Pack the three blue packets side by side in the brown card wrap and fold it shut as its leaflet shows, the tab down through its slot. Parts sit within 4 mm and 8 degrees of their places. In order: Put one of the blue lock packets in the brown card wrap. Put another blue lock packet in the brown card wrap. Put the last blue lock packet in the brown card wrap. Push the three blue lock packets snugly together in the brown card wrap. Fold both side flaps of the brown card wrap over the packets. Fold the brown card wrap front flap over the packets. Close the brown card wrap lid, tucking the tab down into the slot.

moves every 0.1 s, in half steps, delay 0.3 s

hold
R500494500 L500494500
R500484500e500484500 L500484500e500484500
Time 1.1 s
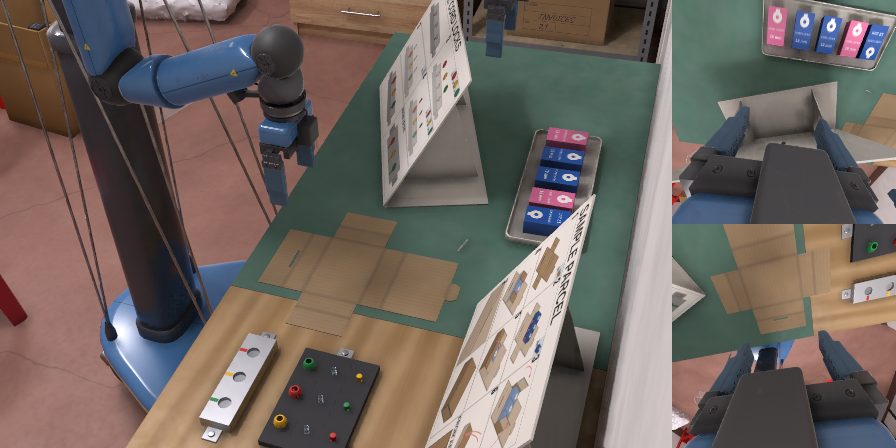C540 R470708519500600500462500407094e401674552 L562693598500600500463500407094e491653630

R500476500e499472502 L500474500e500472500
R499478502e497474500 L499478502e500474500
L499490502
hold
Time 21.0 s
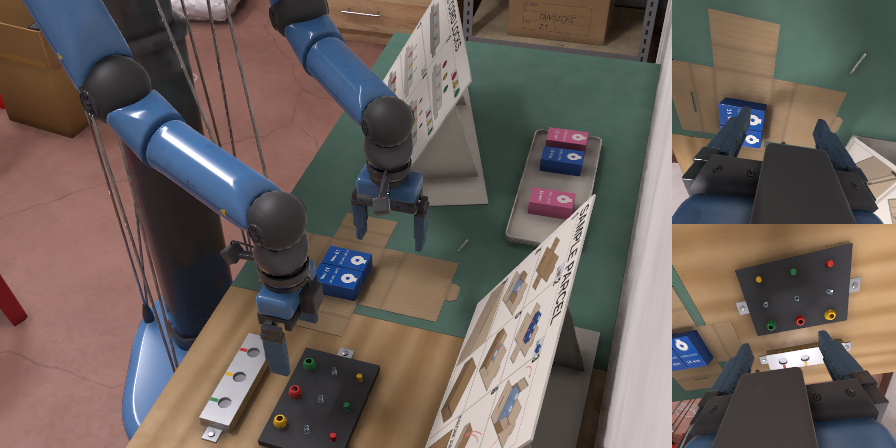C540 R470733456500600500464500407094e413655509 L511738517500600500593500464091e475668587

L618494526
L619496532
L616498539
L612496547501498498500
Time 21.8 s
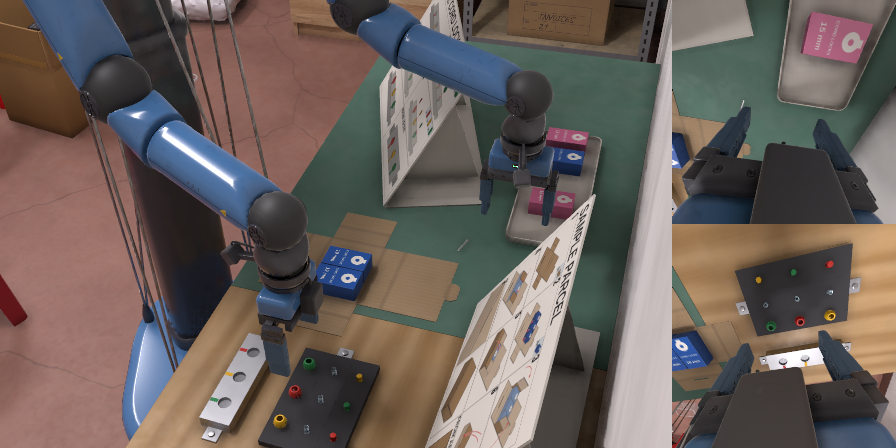C540 R471733456500600500464500407094e413655509 L564736528499600500594501465091e501659575

L561502601
L547504608
L530506613
L515506609
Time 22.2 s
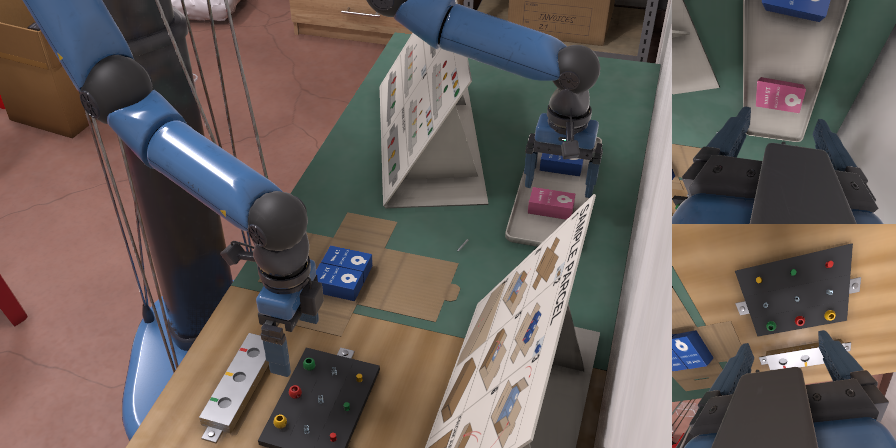C540 R471733456500600500464500407094e413655509 L584736546499600500594500466091e515654578

L506504592
L504502568
L502502537
hold
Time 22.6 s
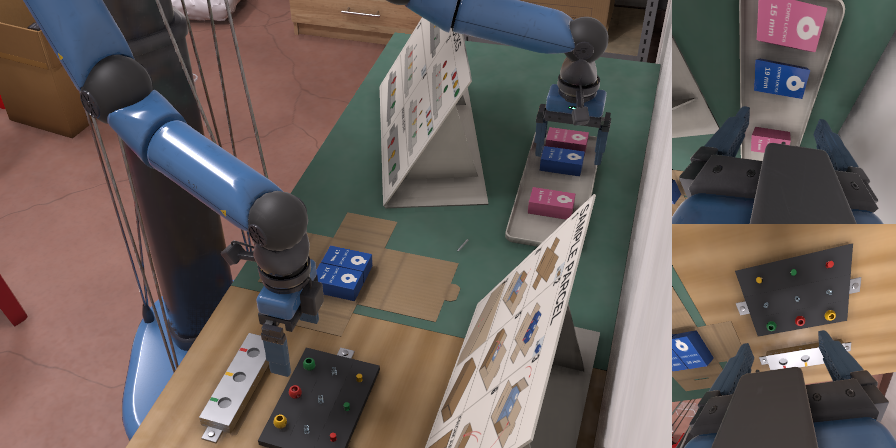C540 R471733456500600500464500407094e413655509 L591737568500600499594500466094e517654588

L500500500
hold
L498502499502498501497
L498518499
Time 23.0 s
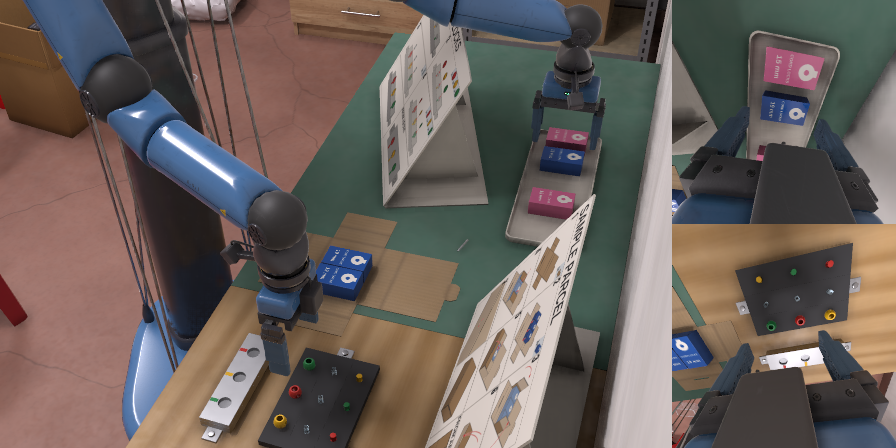C540 R470733457500600500464500407094e413655509 L592738580500600499594500466094e517655592

L500536500501500498494
L500542500
L501538498
L500526500
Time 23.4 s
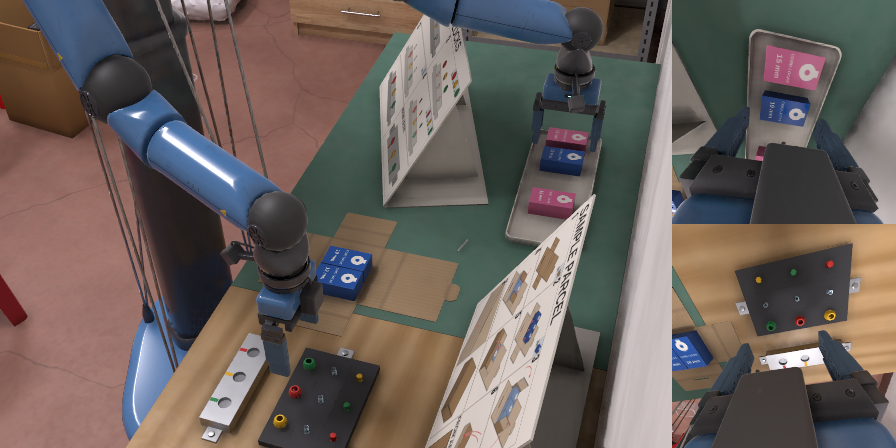C540 R470733456500600500464500407094e413655509 L592740580499600500594501467094e518654592

L500510500500500500480
L499502502
hold
hold
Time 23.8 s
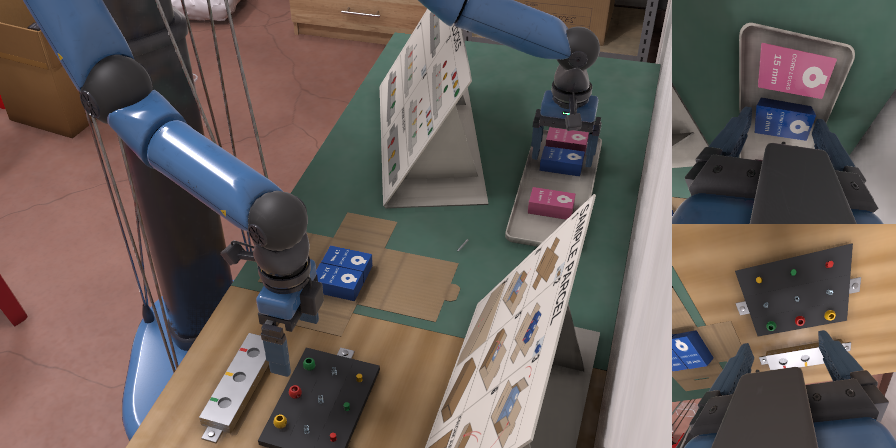C540 R471733456500600500464500407094e413655509 L592748580500600501594500467088e523651591

L500496500
L501476498
L499452494
L496438472
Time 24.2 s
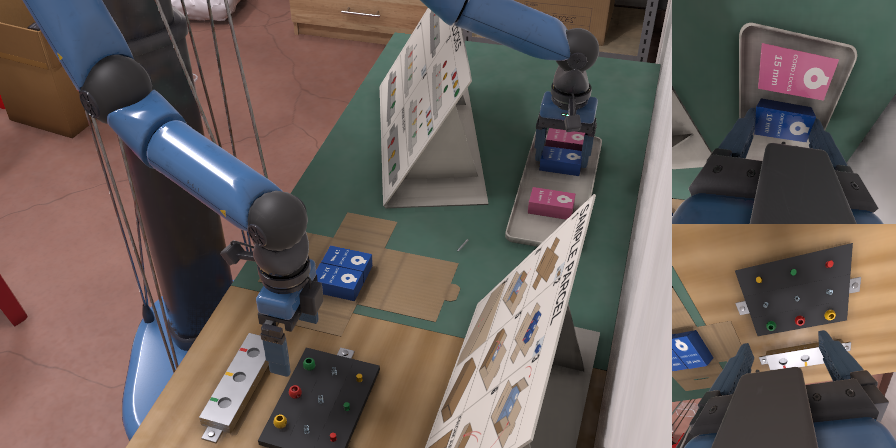C540 R470733456500600500464500407094e413655509 L592748580500600501594500467074e523650591

L492438444
L489460414
L483488392
L471498386
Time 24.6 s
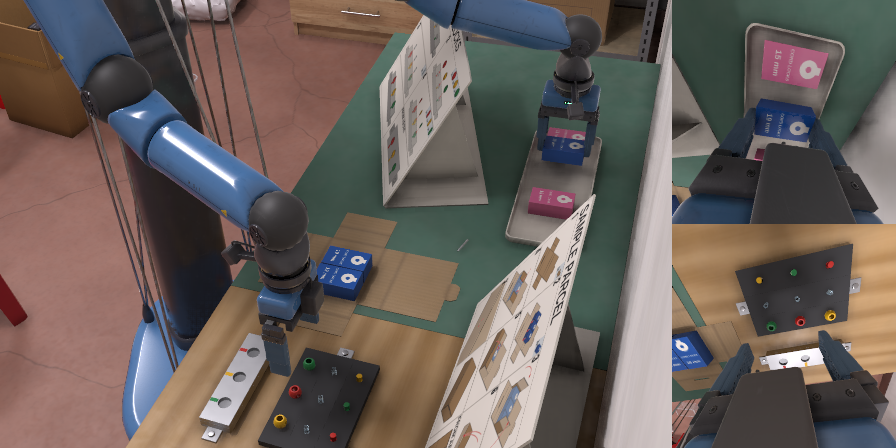C540 R471733456500600500464500407094e413655509 L592740577500600500594500467074e517654590

L455500391
L438500403498502499500
L421500415
L409502429
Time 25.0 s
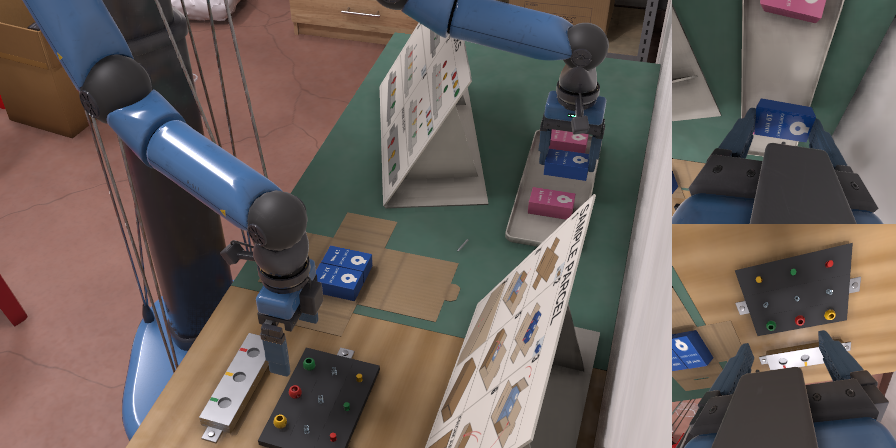C540 R470733456500600500464500407094e413655509 L589735559500600501594500467074e515654582

L400502440
L393504452
L389506461500502503500
L388506473
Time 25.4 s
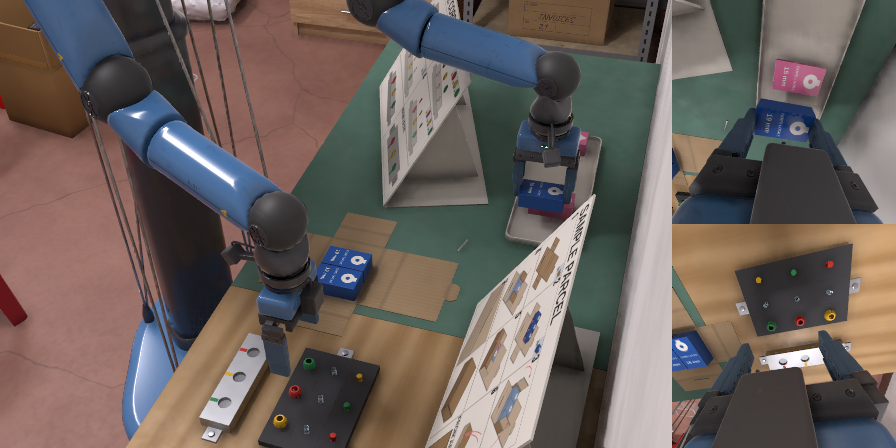C540 R471733456500600500464500407094e413655509 L571735536501600501594499466074e504659577

L386506482
L383506489
L382506494
L381506498
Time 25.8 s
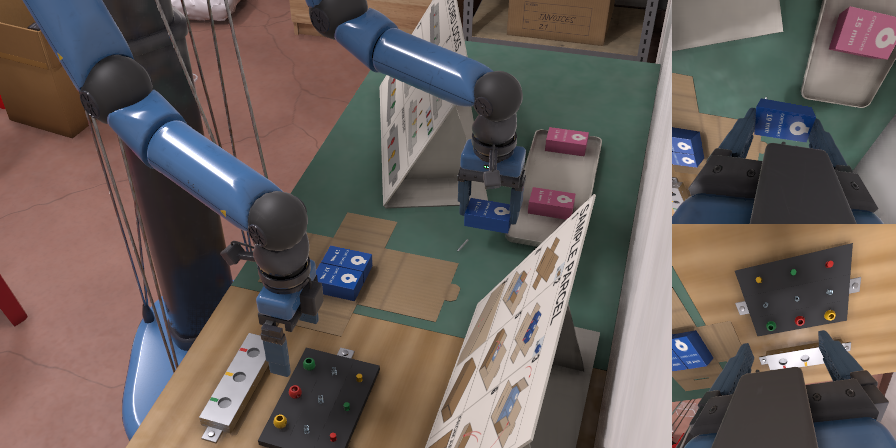C540 R470733456500600500464500407094e413655509 L550736527500600501594500466074e489665580

L382506504
L387506507499502502500
L394506508
L415506506
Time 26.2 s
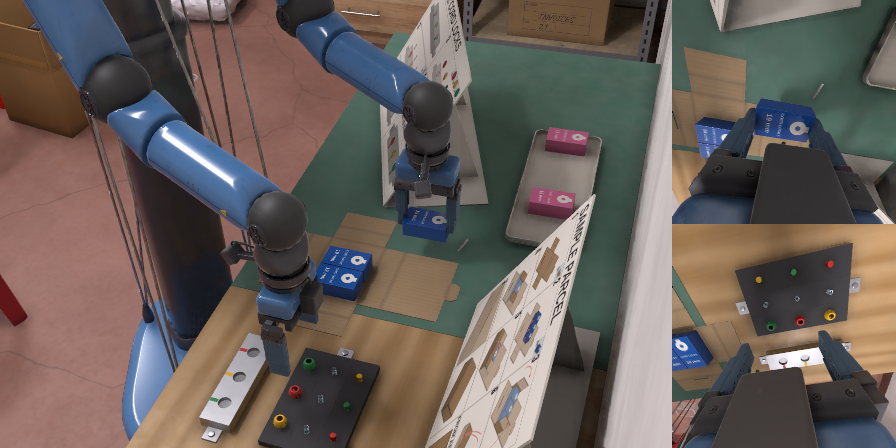C540 R470733456500600500464500407094e413655509 L520737525500600501594500466074e475668590

L438504503
L466502502
L490500500500500500500
hold
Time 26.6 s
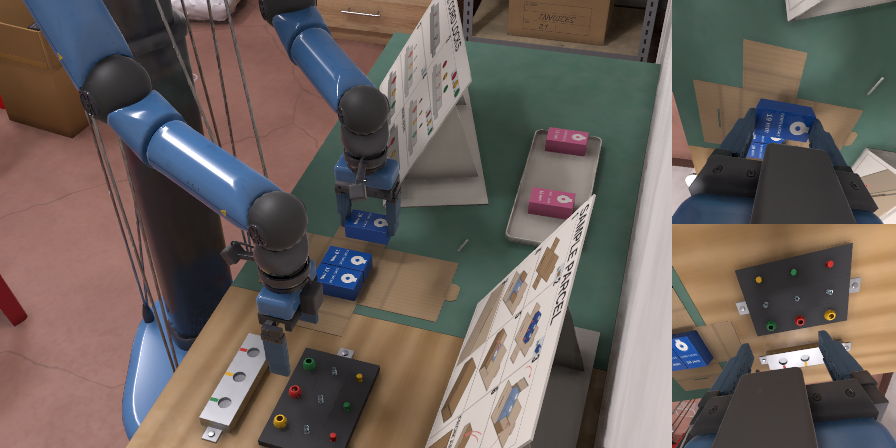C540 R470733456500600500464500407094e413655509 L498738527500600501594500465074e468669600

hold
L500510500474500511500
L497518500446502522500
L498518503436500525500
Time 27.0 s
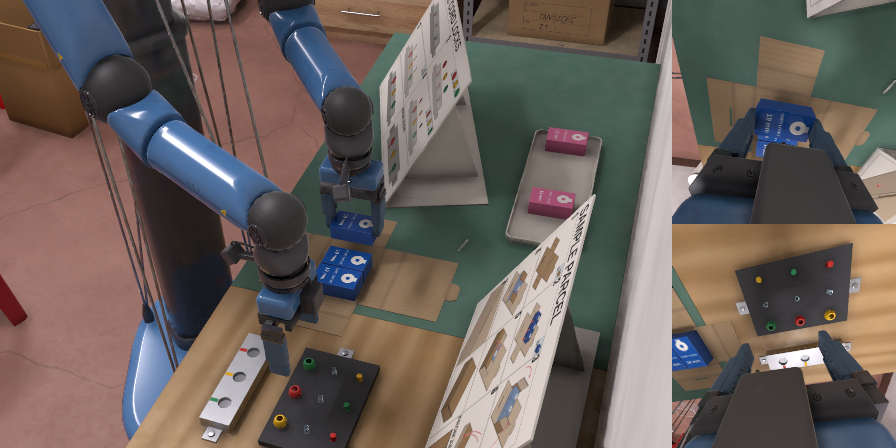C540 R470733456500600500464500407094e413655509 L493739527500600501594500465074e467669601

L499514502438500523500
L498520499444500521500
L500526497452498517500
L502534497473498510500
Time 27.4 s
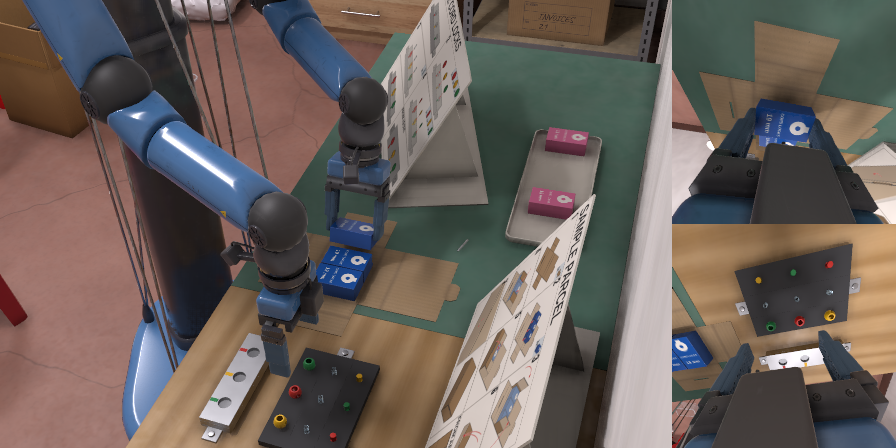C540 R471733456500600500464500407094e413655509 L493742527489596476593502464074e461668611

L502538497
L497536500
L496538502504500498514
L496538502
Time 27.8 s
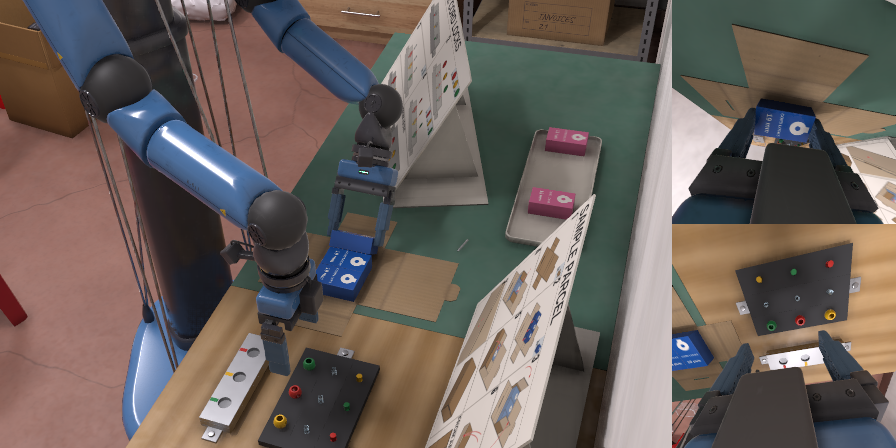C540 R470733456500600500464500407094e413655509 L493747526476576440593501464074e455667612

hold
hold
hold
hold
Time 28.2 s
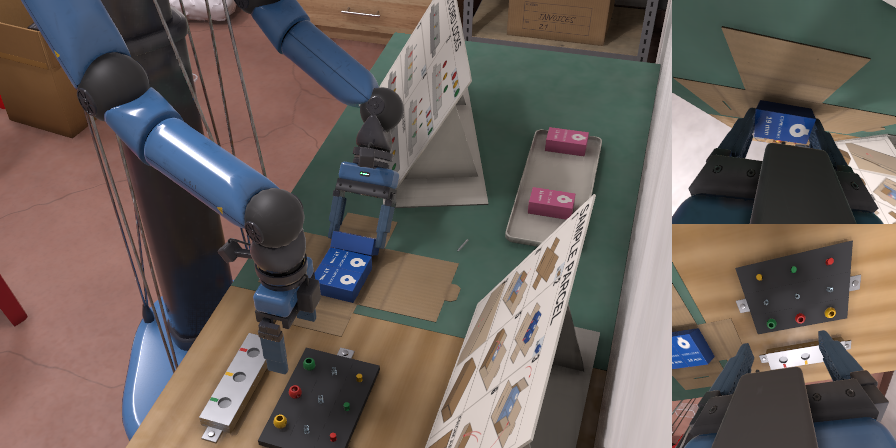C540 R470733457500600500464500407094e413655509 L493747526476574437593500464075e456668611

L499504502508500499500
L500492507530502490500
L502474514553502482503
L508458516564500475500
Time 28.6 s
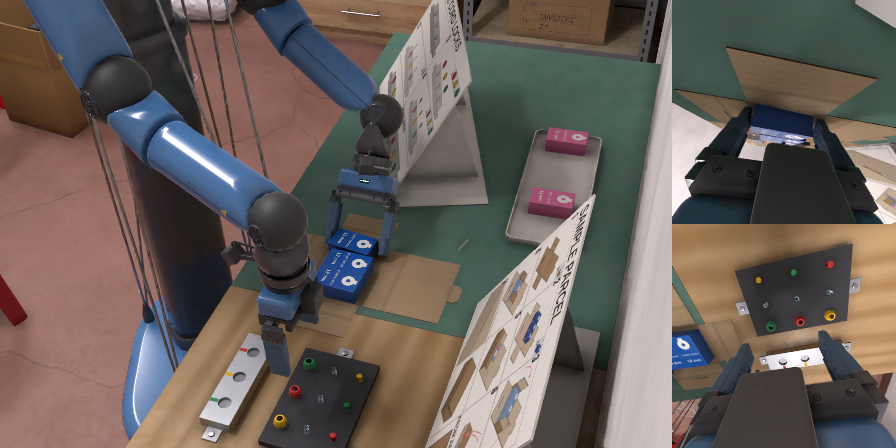C540 R470733456500600500464500407094e413655509 L493751526476576439593500464088e456668611

L513454520566502472496
L516462525555512474500
L518472529543528480478
L516484529526548489500
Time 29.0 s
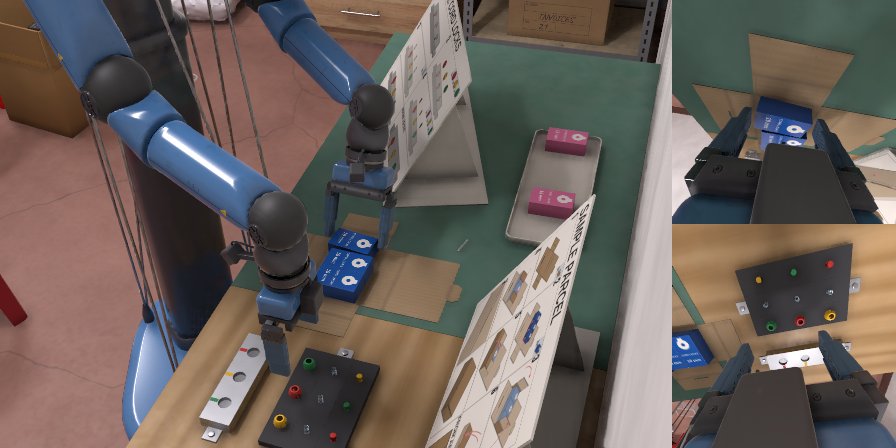C540 R471733456500600500464500407094e413655509 L493747528484591462593502463088e460668612

R500500503500500500480 L514494525512564497463
R499506522497500500500 L516500529507572500500
R499514542494500501460 L519502532506572502476
R499518552493498502460 L519502534506572502500
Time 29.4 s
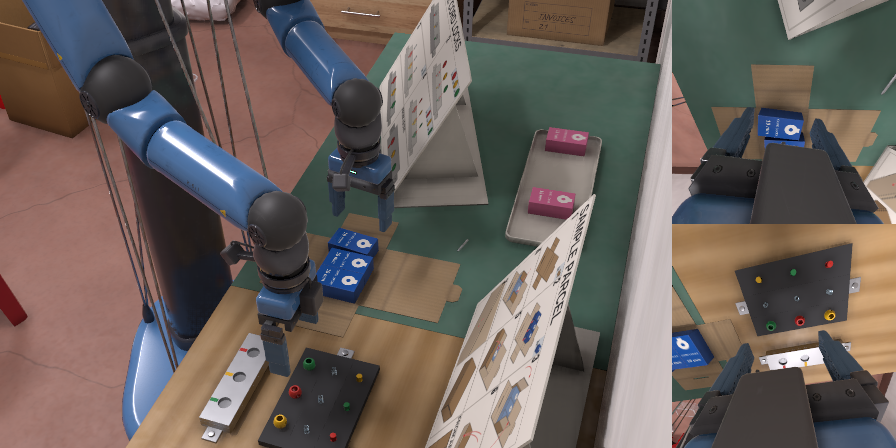C540 R470733456500600500464500407094e413655509 L497740534499600500583501444074e465669606

R498518553493498502460 L519502534506572502482
R496518555494500501460 L517504530505572504500
R498518553496500502460 L517504528505572504485
R498518546495500504460 L516504525504572501500
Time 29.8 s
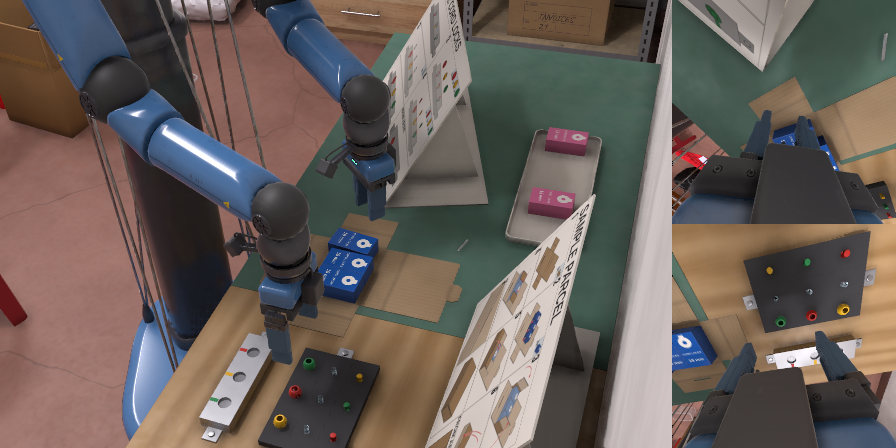C540 R470736464499600497465497406079e411658515 L500740541500600506541505409036e464669608

R498520539493500502465 L513510522504570501494
R499542534 L512534521504548501500
R500562530 L513556520503522500500
R500560517500500500500 L509556512500508500500
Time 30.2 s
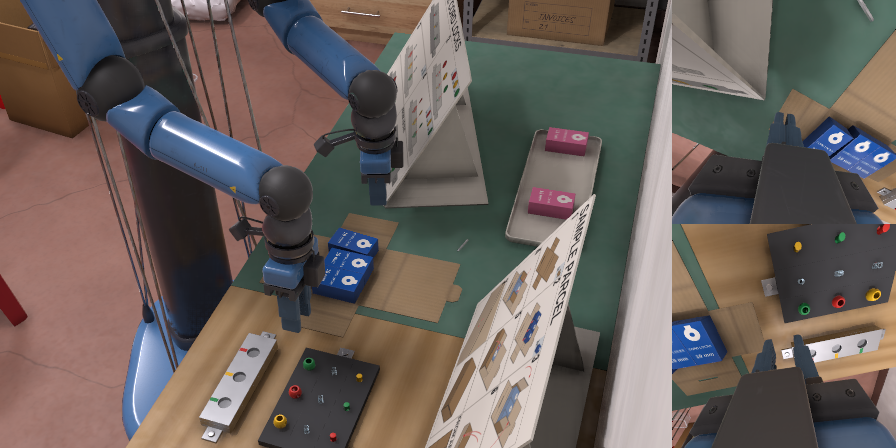C540 R470739475497600492465492407021e407662522 L504741547502600509487509401004e462668609

R501546506 L503542502
R500524500 L500522500
hold
hold
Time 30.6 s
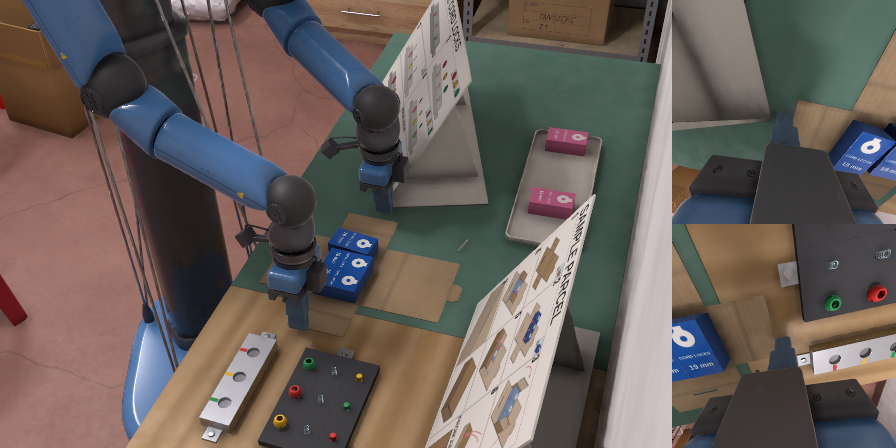C540 R469751481496599490465490407000e408662524 L507751551503599510464511407000e462669609

R506490509503500500500 L493482490496500502514
R518478523507500498500 L485456476491500506533
R538480543515500494500 L481440468488508506500
R552492561520500493500 L478440466486522505540
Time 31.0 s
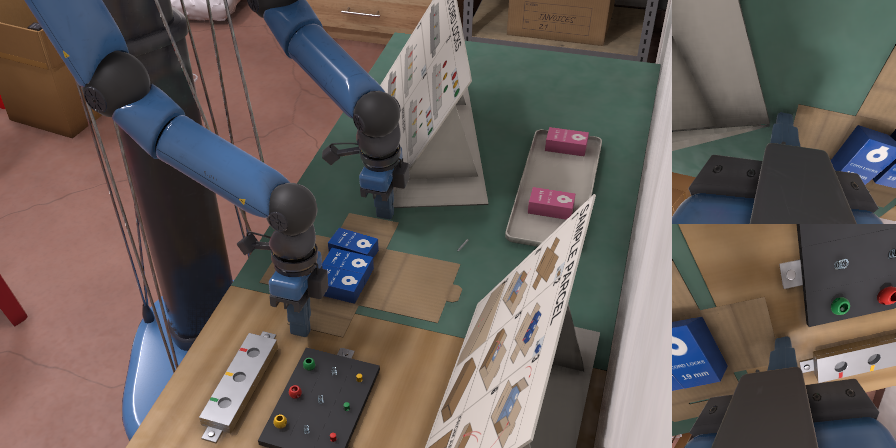C540 R470753481497599490465490407000e409661523 L507753551504599509464510407000e462669608

R547498558519500494500 L480458467492544504540
R533498542514500495500 L484482468499566502540
R520500527 L485494466500576500527
R509500514 L484496465500576500525
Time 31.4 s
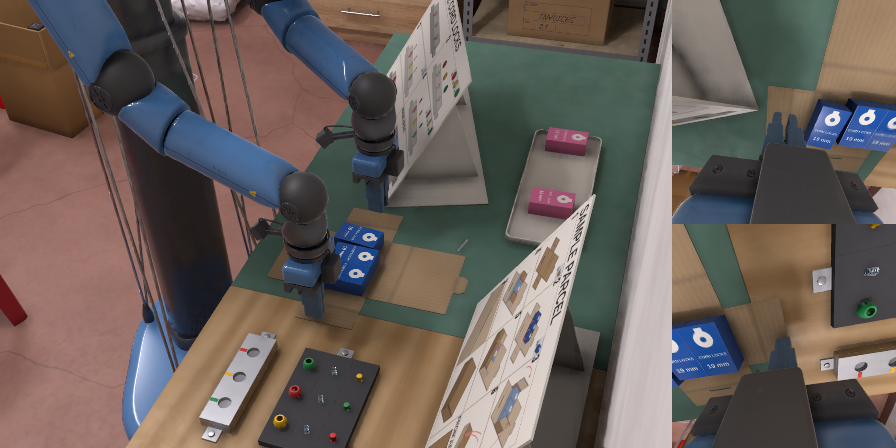C540 R477750490500600500465500406000e412661524 L503742545501600501456501410016e461668611

R501500508 L482496467500576500500
R496500499 L483498470500576500512
R485498476496500502500 L484498468499578502500
R470496453490500503500 L484498468499578502512
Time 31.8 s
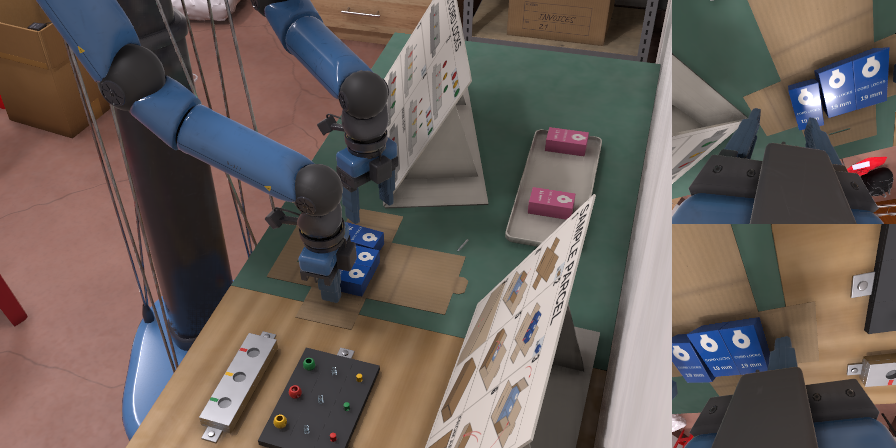C540 R482750497502600506465507407000e414659524 L499739537500600500416500446070e464669608

R455498434481500506500 L484500468500576500500
R445502424474500511500 L484502471500570500500
R460516447482500507500 L490500483500544500500
R481526476493500502500
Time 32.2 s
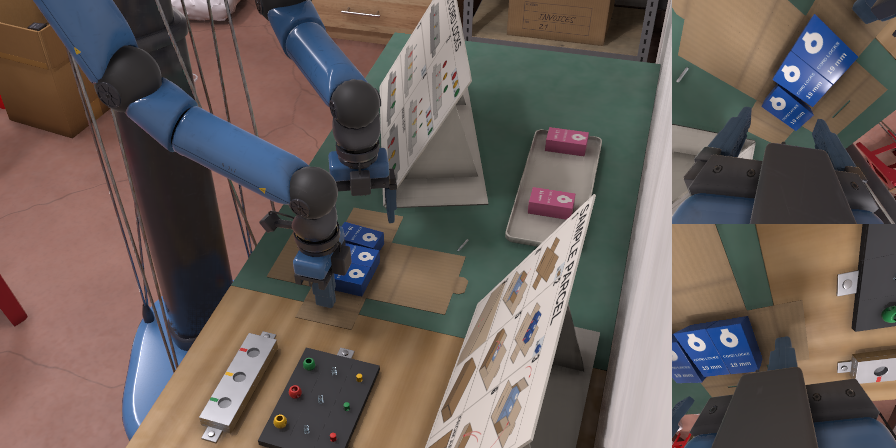C540 R480750494502600504465504407000e412660524 L496739531500600500400500495089e466669604

R493518492 L500500500
hold
hold
hold
